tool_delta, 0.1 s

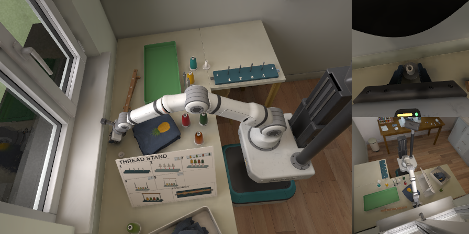R -475 1080 540, -60 80 2, 2 0 100, 39. Base. Camera 1907, -9 85 51, 99 11 0

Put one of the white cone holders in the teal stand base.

R500500500500500500479 B500500500
